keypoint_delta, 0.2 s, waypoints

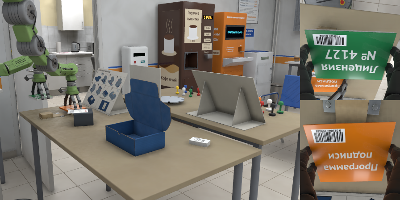R -517 473 1905, 0 100 0, -66 0 75, 126, tips 18 -77 144, 18 77 144, -18 78 144, -18 -77 145. L -709 384 1856, 0 100 0, -67 0 75, 126, tips 18 80 143, 18 -80 143, -18 -80 143, -18 80 143. Base. Camera 510, 0 22 98, 100 0 0

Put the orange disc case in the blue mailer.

R500498500497499504503500497t500510503i500483505m500482506r500519506 L500500500500499500500499500t500487505i500520507m500515505r500482506
